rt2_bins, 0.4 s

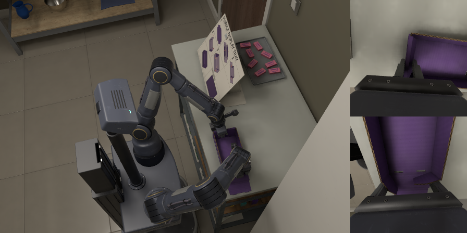R 435 -102 15, 0 0 -100, 100 -1 0, 99. L 437 122 31, 18 -2 -98, -1 -100 2, 20. Base. Camera 118 -613 1545, 6 51 -86, 97 -23 -6

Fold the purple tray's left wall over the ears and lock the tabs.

0 128 128 128 128 128 128 25 128 129 127 128 128 130 232 128 128 128
